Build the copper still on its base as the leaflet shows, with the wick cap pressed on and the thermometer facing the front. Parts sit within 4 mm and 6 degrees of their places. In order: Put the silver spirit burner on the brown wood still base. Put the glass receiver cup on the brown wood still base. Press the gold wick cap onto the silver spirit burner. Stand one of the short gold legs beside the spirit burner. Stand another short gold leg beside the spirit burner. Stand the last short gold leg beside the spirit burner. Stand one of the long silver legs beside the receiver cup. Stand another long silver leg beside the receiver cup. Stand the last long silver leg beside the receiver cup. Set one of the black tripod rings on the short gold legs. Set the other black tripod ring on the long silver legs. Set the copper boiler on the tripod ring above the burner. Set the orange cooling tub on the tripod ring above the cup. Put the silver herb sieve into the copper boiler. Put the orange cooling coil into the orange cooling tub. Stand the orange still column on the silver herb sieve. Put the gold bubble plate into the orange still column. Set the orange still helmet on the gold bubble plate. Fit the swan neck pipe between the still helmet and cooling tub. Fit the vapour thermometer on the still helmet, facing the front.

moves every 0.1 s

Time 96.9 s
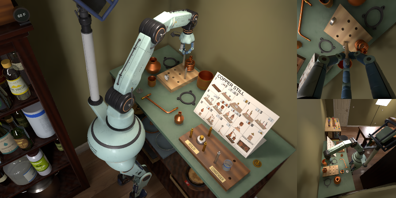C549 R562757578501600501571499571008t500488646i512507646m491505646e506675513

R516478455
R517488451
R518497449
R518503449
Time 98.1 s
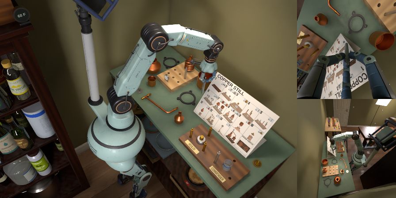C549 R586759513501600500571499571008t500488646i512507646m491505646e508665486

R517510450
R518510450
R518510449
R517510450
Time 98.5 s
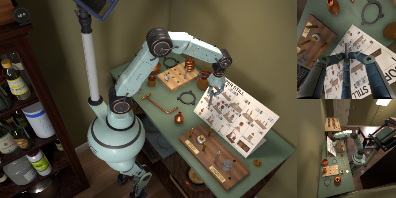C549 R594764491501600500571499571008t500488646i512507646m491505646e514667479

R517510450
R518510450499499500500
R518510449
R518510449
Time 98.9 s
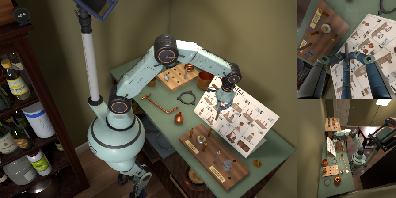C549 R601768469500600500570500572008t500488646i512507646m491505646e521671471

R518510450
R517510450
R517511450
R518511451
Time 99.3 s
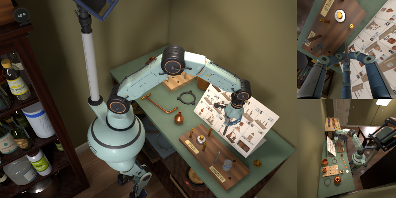C549 R609773447500600500570500572008t500489646i512507646m491505646e529678462

R518512451
R517514452
R515515457
R513516463
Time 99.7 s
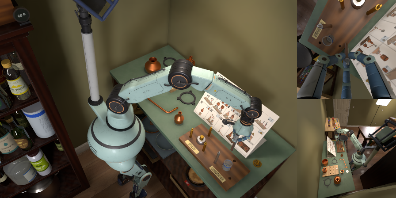C549 R616778428500600499570501572008t500489646i512507646m491505646e538689451

R509516473
R506515483
R503509492
hold
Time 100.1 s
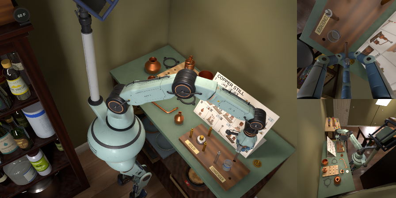C549 R620785417500600499570501572008t500489646i512507646m491505646e541696446

hold
hold
hold
R501501499501500499500
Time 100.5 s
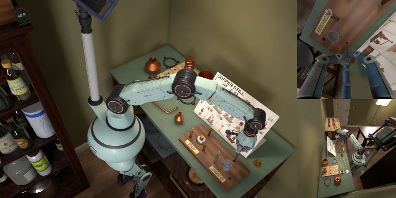C549 R620785417500600499570501571008t500488646i512507646m491505646e541696446

R502502498502500499500
R501503499
R501504500
R500505501
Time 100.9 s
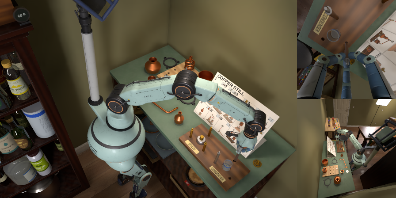C549 R620786417501600501570499571008t500489646i512507646m491505646e542697445

R500505500
R500504500
R500504500
R500504500
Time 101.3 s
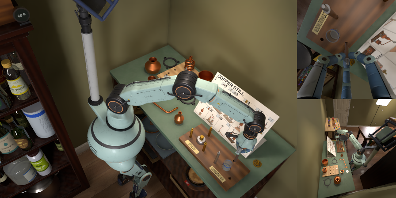C549 R620789417501600501570499571008t500489646i512507646m491505646e542698445

R500504500
R500505500
R500500500
hold
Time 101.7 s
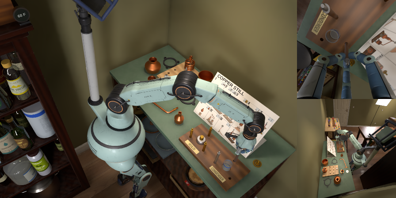C549 R620789417501600501570499571008t500488646i512507646m491505646e542698445

hold
hold
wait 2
R500496500
R500492500
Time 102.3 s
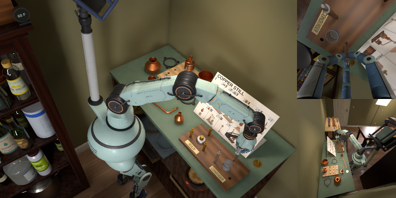C549 R620789417501600501570499571008t500488646i512507646m491505646e542698445

R500490500500500501500
R500491500500500502500
R500494500
hold
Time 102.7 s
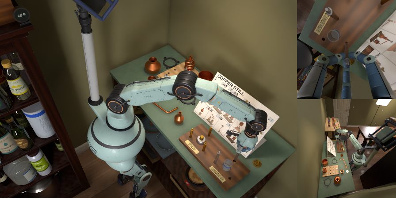C549 R620786417500600501570500571008t500488646i512507646m491505646e542698445

hold
hold
R500500500
R500502500
R500503500
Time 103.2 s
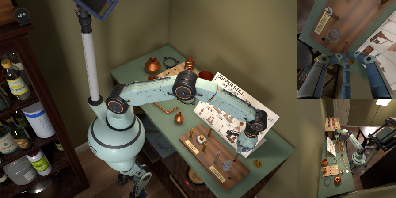C549 R620786417499600501570500571008t500488646i512507646m491505646e542698445

R500504500
R500504500
R500504500
R500504500
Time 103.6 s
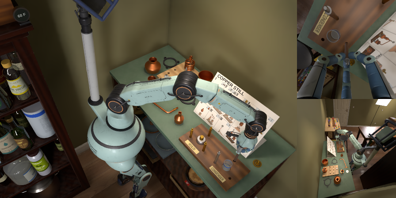C549 R620788417499600501570500571008t500488646i512507646m491505646e543699445

R500505500
R500505500t500513493i481490488
R500505500
R500505500
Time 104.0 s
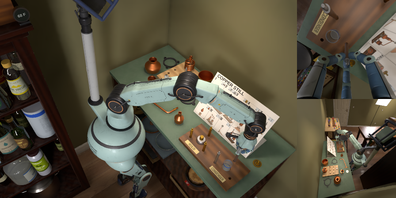C549 R620790417499600501570500571008t500488646i512507646m491505646e543700445

R500505500
R500504500
R500504500
R500505500
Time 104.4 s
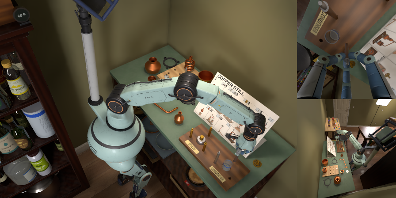C549 R620792417499600501570500571008t500488646i512507646m491505646e544700445

R500505500
R500503500
R499501500
hold
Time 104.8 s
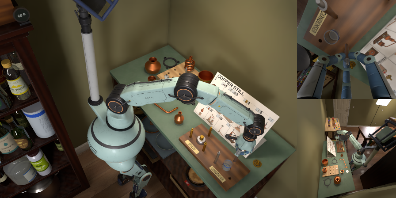C549 R620793417500600501570500571008t500489646i512507646m491505646e544701445

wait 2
Rt500506497i490494495m509495495
R500500500t500499500i499500500m501500500
Rt500498500i502501500m498501500
R500498500t500496500i503502500m497502500
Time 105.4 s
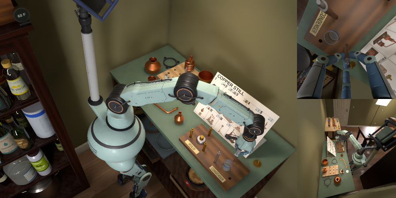C549 R620793417499600501570500571012t500486646i514508647m489506646e544701445

R500491500t500490500i509505500m489506500
R500482500t500484500i514508500m484509500
R500473500t500488500i510506500m487508500
R499467504
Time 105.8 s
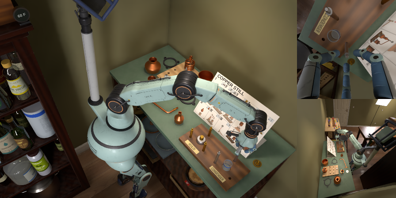C549 R620784417500600501570500571041t500471646i526515646m476514646e542698445

R495464516
R490468530
R486476541
R485485547
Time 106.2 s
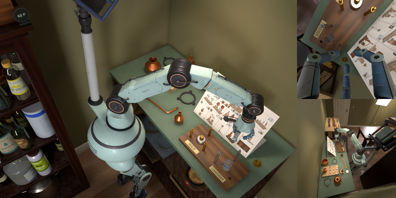C549 R615772431500600500570500571044t500471646i526515646m474515646e536687452

R484491549
R484494550
R484497550
R483498551
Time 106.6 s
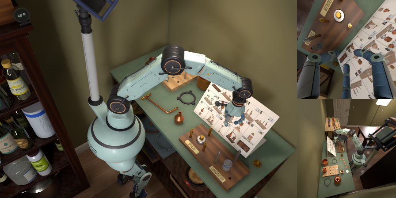C549 R608770453500600500570500571044t500471646i526515646m474515646e528677463

R483499551
R484499550
R484500550
R483500549500501500500
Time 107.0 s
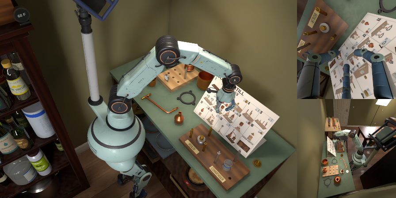C549 R601770475500600500570500571044t500471646i526515646m474515646e522672473

R483500550
R484499550
R484500550
R484500549
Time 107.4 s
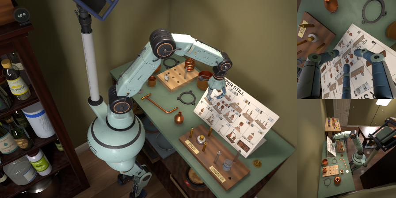C549 R593769497500600500571500571044t500471646i526515646m474515646e517669481

R483500549
R483499550
R484499550
R484500550
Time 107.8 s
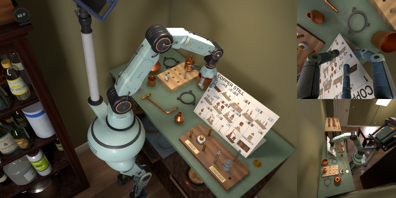C549 R586769519500600500571500571044t500471646i526515646m474515646e513669489

R484500550
R484500550
R483500550
R483501550
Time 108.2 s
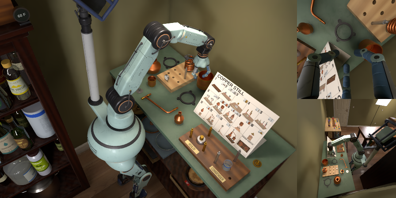C549 R578769541500600500571500571044t500471646i526515646m474515646e511670497

R483502550
R484504551
R484507550
R484510548
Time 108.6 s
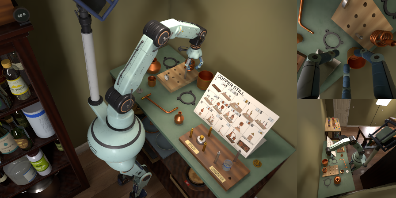C549 R571772563500600500571500571044t500471646i526515646m474515646e511675507

R486515541
R489519533
R494520521
R497519511
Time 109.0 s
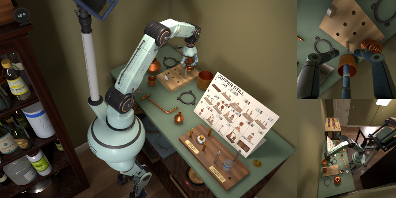C549 R567780575500600500571500571044t500471646i526515646m474515646e512681516

R499511504
hold
R500500500
hold
